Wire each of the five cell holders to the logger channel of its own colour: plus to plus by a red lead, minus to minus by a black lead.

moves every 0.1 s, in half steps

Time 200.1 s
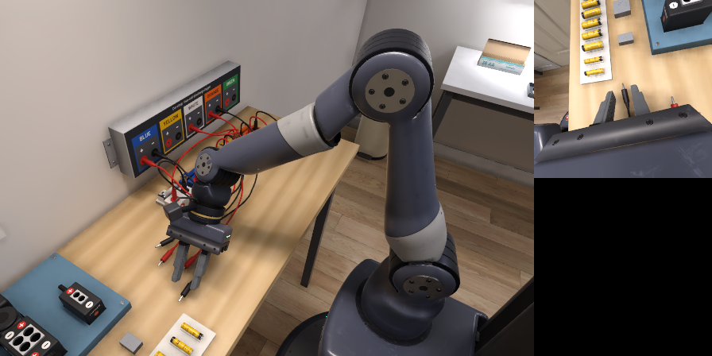C542 R470651338477579442407500537030e543547355

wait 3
R501498503
hold
hold
R502500501500500500487
R502510501500502500500
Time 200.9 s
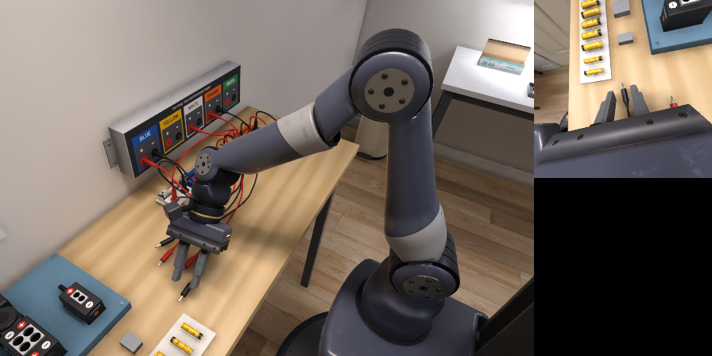C542 R470651339477579442407500537024e543547355

R503518502
R504520500502502501500
R502518501
R500514500
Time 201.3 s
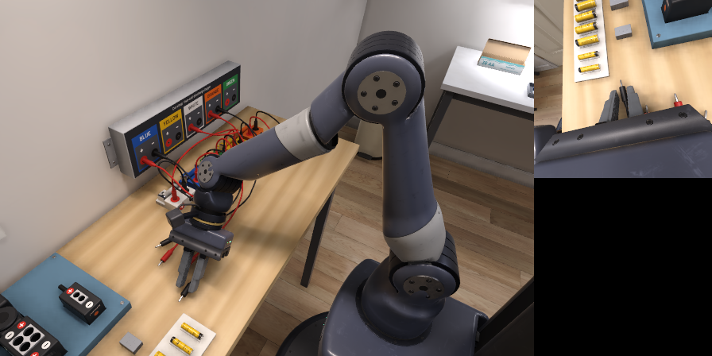C542 R470656339476579443408500539017e541548355

R502510501
R503506499
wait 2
R502500501500500500483
hold
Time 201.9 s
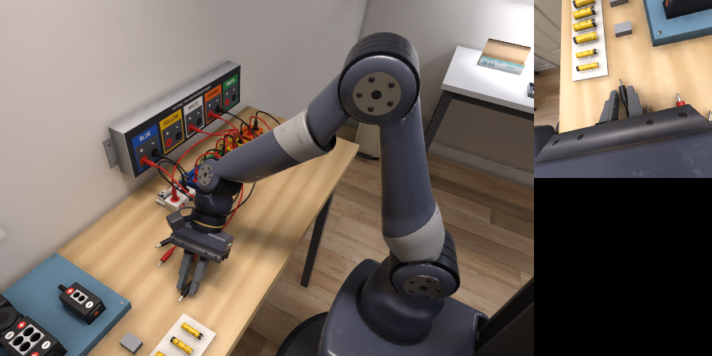C542 R470657339476579443408500538017e540549356

hold
hold
hold
R499498502
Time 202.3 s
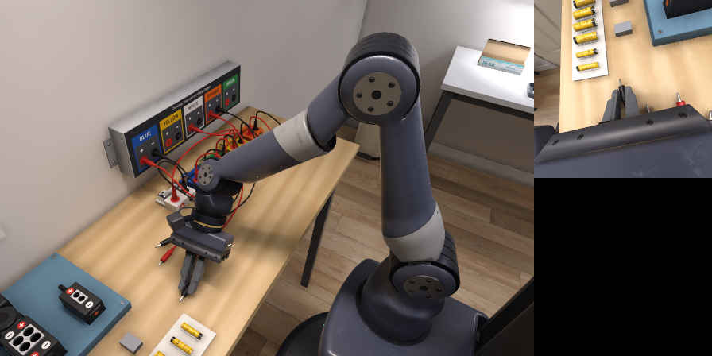C542 R470657339476579443408500538010e540549356

R500496500
R502484501500502500500
R502466501500508500500
R502444501499516502500
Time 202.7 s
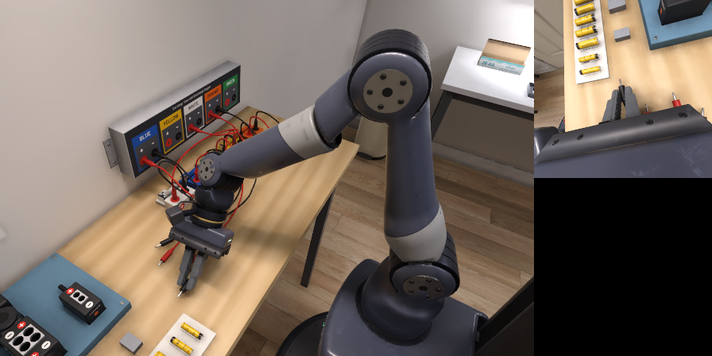C542 R470652339474579445409500543010e543548355

R501424503499524502500
R503412515500530500500
R503406531500536500500
R503418559500538500500
